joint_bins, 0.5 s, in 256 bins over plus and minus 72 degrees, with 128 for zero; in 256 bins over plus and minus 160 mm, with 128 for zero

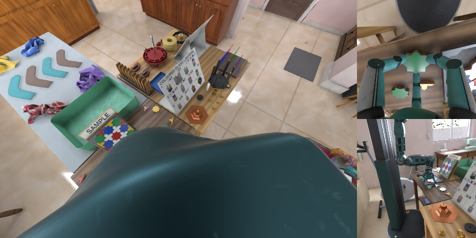R joints -10 -14 106 -37 -108 -72, 274 -28 19, 0 0 -100, 26 97 0, 48, tips 0 -33 152, 27 16 151, -28 16 152. Torso joints 739. Base. Camera 84 -24 850, 37 -16 -91, -40 -92 0

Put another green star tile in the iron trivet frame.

112 131 137 124 123 115 57 128 128 128 128 128 128 128 128 128 128 128 128 128
